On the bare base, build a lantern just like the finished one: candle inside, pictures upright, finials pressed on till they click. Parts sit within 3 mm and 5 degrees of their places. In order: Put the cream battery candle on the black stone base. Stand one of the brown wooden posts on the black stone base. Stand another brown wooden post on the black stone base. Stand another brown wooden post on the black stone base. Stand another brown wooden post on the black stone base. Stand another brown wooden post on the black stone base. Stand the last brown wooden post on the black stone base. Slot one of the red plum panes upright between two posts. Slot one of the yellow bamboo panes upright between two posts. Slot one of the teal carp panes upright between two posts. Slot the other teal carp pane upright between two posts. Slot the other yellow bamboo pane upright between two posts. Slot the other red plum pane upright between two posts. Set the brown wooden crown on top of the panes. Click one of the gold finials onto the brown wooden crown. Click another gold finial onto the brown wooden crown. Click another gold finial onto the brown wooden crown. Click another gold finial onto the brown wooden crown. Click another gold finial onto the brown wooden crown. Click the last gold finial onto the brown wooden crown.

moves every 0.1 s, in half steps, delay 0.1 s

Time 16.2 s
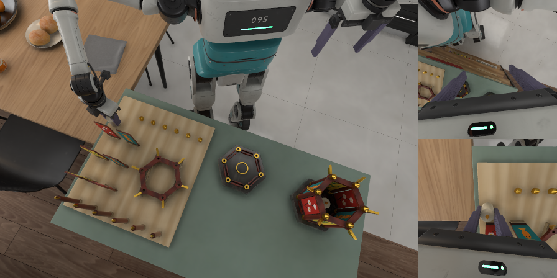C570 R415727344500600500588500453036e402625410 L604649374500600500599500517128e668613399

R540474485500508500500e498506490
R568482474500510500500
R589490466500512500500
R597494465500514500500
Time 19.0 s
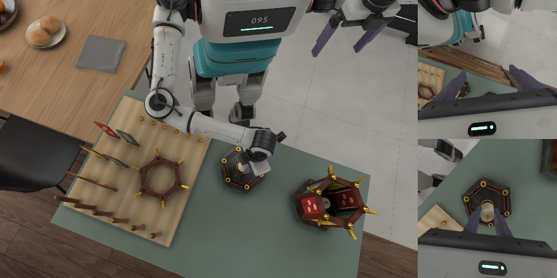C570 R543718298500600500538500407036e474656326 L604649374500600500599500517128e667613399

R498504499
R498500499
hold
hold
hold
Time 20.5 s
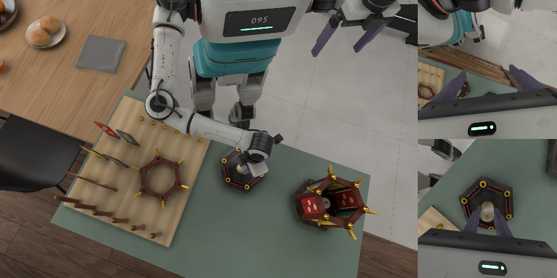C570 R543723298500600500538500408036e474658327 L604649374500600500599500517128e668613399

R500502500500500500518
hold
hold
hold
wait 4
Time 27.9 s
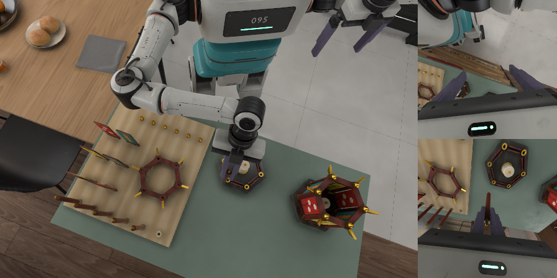C570 R525681283492594466597499475015e460633326 L604649374500600500599500517128e668613399

R581482563e565454496
R581488563e569456500
R578506563503500500500e568470501
R573524559
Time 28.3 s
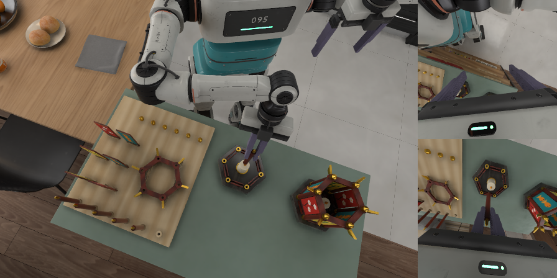C570 R543677297491594466597500475015e474622326 L604649374500600500599500517128e668613399

R560548547
R542568534
R523574520
R512568508
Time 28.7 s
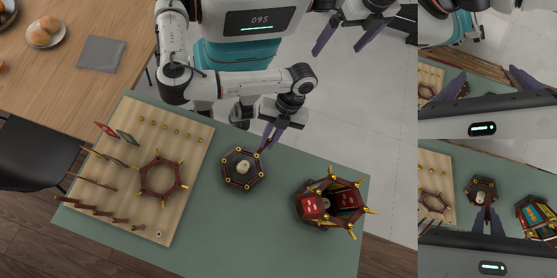C570 R555685307491594467597500475015e487625325 L604649374500600500599500517128e668613399

R503548503
R500526500
R500510500
hold
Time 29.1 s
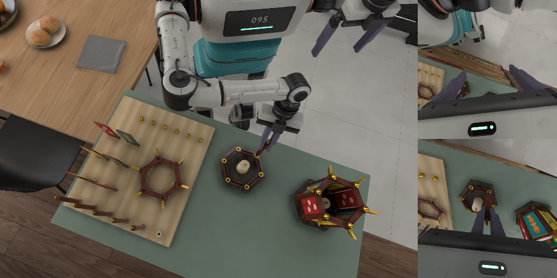C570 R557698309492594467597500475015e488630325 L604649374500600500599500517128e668613399

hold
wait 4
R498504499
R500508497
R500510497
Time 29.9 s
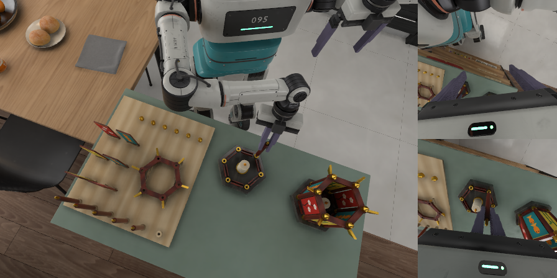C570 R557698309492594467597500475015e488631325 L604649374500600500599500517128e668613399

R500510500
R500512500
R500512500
R500514500
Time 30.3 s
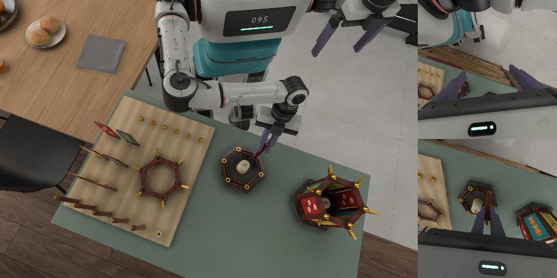C570 R557701309492594467597500475015e488632325 L604649374500600500599500517128e668613399

R500514500
hold
R500502500
hold
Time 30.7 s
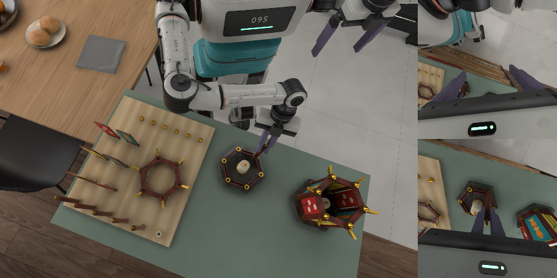C570 R557703309492594467597500475015e488633325 L604649374500600500599500517128e668613399

hold
R500502500500500500517
hold
hold
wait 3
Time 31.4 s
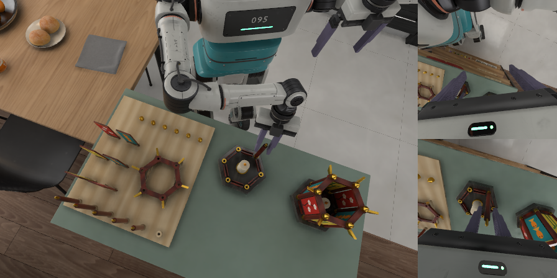C570 R557704309492594467597500475032e488633325 L604649374500600500599500517128e668613399

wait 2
R502488504
R502474510
R504458514
R504450517
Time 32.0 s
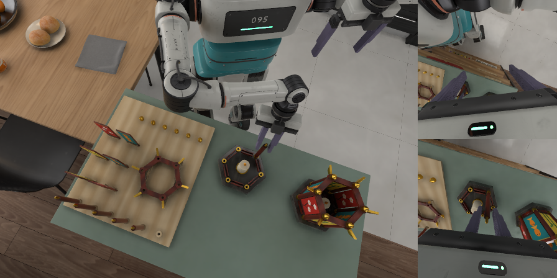C570 R557701310492594467597500475032e488632325 L604649374500600500599500517128e668613399

R502450513
R499456504
R490456496
R476456485500502500503
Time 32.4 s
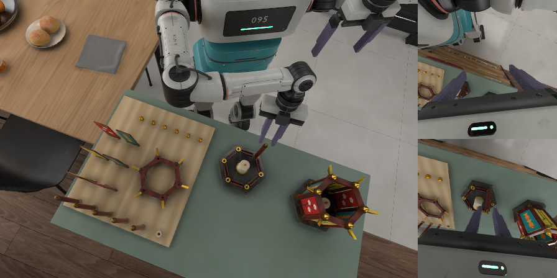C570 R557689312492594467597500475032e489626325 L604649374500600500599500517128e668613399

R453470472
R432488459
R419500450500502500500
R414504446
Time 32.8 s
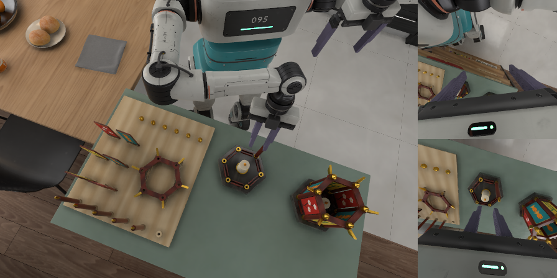C570 R548684306492594467597499475035e478623325 L604649374500600500599500517128e668613399

R412504446500502503500
R410504445500504503503
R410504445
R410504445500502500500
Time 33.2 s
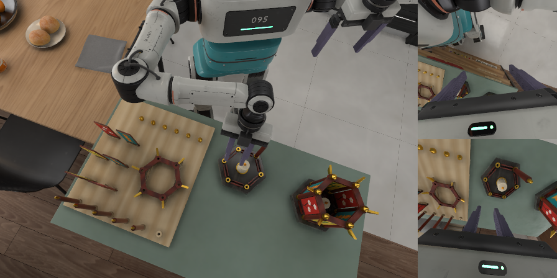C570 R526685293490594467596500472038e461625327 L604649374500600500599500517128e668613399

R412504446500502500500
R412504446499504502503
R412504446
R410504445500502500500
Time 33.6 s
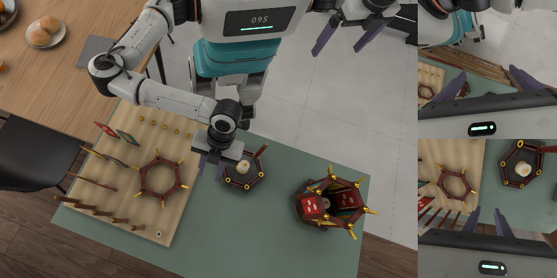C570 R506685281490594467596500471041e446628332 L604649374500600500599500517128e668613399

R410504445500502500500
R412502446
R413502445499502502500
R411502443499504502503
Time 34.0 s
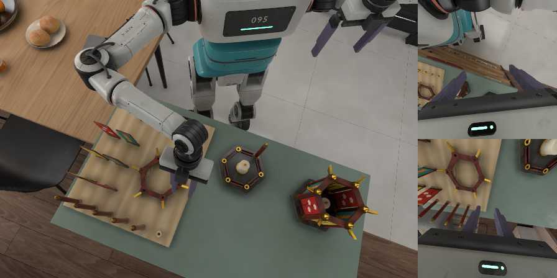C570 R486686268490594468595500470041e436630337 L604649374500600500599500517128e668613399

R412504446
R412504446498502499505
R412504446498502499500
R416504447499504502500
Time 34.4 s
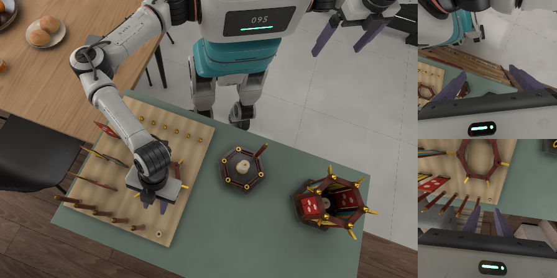C570 R467687256490594468595500468045e432631339 L604649374500600500599500517128e668613399

R435512459
R456520472
R475520483
R492516491
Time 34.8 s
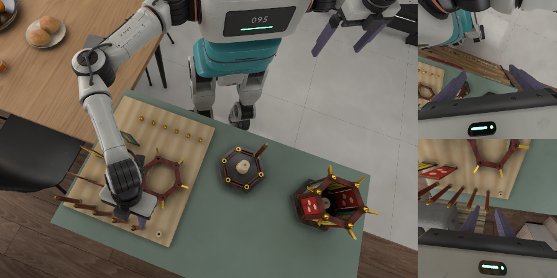C570 R453690248489594468594500467046e433633339 L604649374500600500599500517128e668613399

R500510497
hold
hold
hold
hold
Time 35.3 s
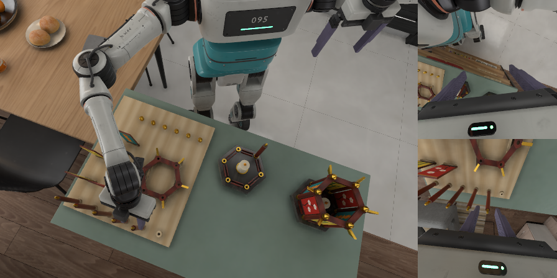C570 R453692247488594468594500467046e433634339 L604649374500600500599500517128e668613399

R501508498
R500518494500500500495
R498536487
R496548483500502500485
R497552482
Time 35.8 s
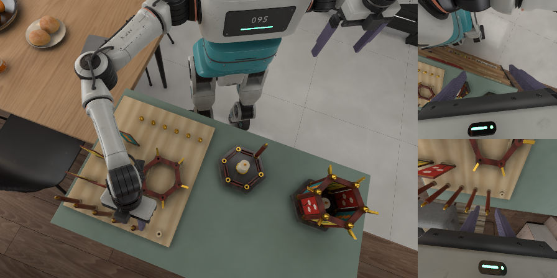C570 R453696246488594468594500466046e434636338 L604649374500600500599500517128e668613399

R495548482
R495536488498500499497
R495520493
R498508499
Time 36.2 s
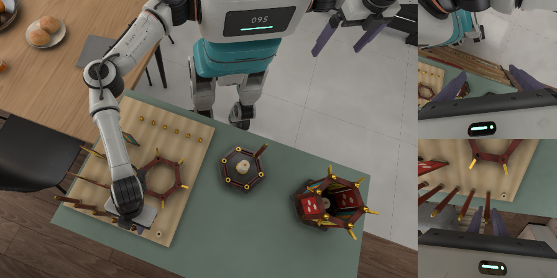C570 R452707242488594468594500466028e437640336 L604649374500600500599500517128e668613399

R501502498
hold
R500500500500500500472
hold
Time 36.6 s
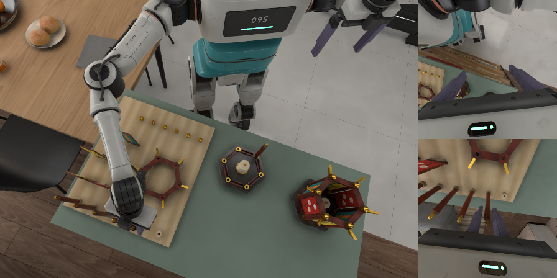C570 R452708242489594468594499466028e438640336 L604649374500600500599500517128e668613399

hold
hold
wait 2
R500488500
R502474501
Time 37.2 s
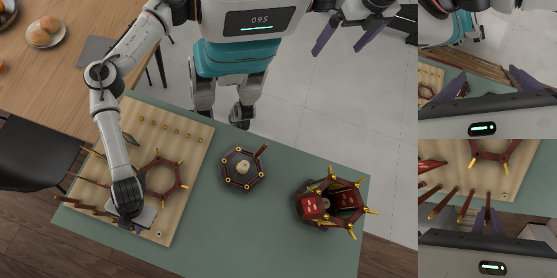C570 R452708242489594468594500466015e437640336 L604649374500600500599500517128e668613399

R506462502
R514460505
R536468516
R563480529e497482503
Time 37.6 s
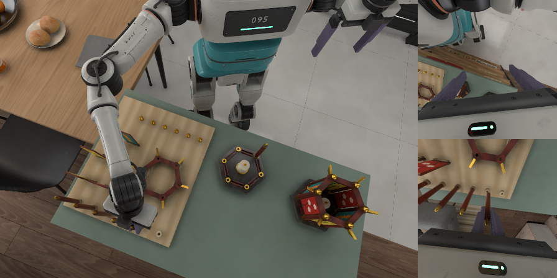C570 R454700243489594467594499466015e437638336 L604649374500600500599500517128e668613399

R582490537
R592494541
R596494542
R598494543503498500500
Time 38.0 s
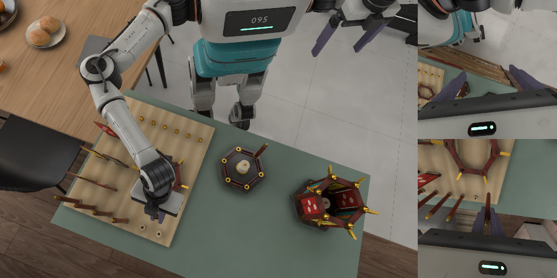C570 R470698250488594467594500466015e437635336 L604649374500600500599500517128e668613399

R599496542
R596496542
R596496542
R598494543
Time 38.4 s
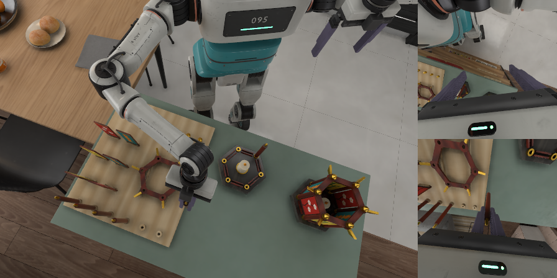C570 R494696261488594468594500466015e444634332 L604649374500600500599500517128e668613399

R598494543500500500500
R596494542
R596496542
R596496542
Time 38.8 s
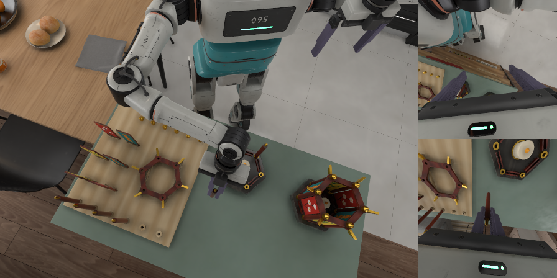C570 R516695271488594467594500466015e455633328 L604649374500600500599500517128e668613399

R596494542
R596494542
R596494542
R596494542
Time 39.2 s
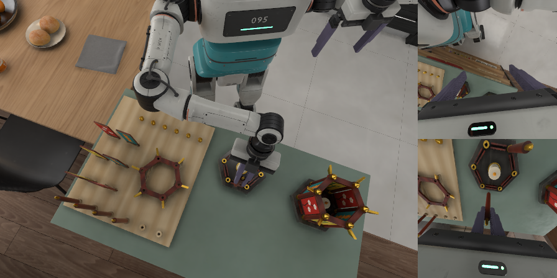C570 R537694280488594468594500466015e471632324 L604649374500600500599500517128e668613399

R593496539
R586498538
R566510528
R541520517
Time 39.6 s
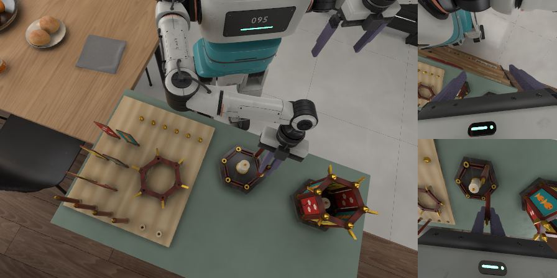C570 R557693289488594468594500466015e489631325 L604649374500600500599500517128e668613399

R519524509
R506522502
R500514500
hold
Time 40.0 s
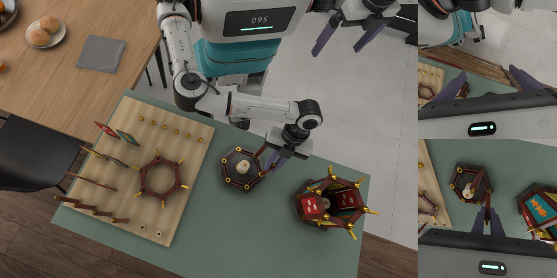C570 R561698291488594468594500466015e495633326 L604649374500600500599500517128e668613399

hold
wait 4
R500504500
R499508502
R499510502
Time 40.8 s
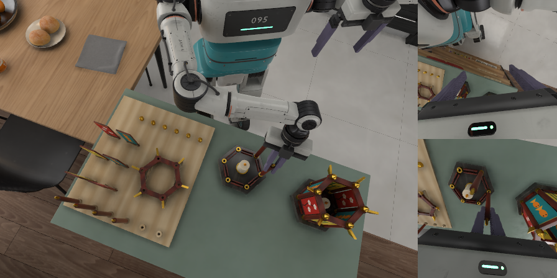C570 R561699290488594468594500466015e494634326 L604649374500600500599500517128e668613399

R500508500
R500510500
R502512501
R500514500
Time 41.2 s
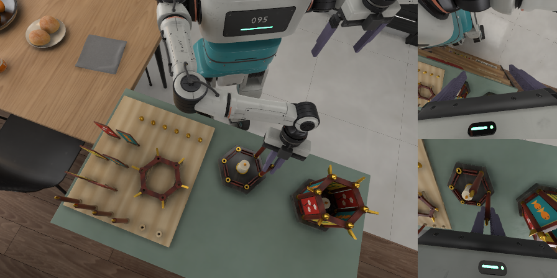C570 R560701291488594468594500466015e494635326 L604649374500600500599500517128e668613399

R500514500
hold
hold
hold
R500502500500500500517
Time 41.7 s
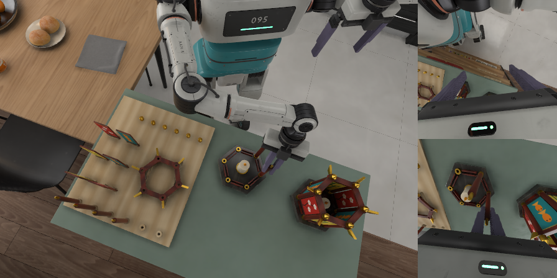C570 R560703291488594467594500466015e494636326 L604649374500600500599500517128e668613399

hold
hold
hold
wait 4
R502488504
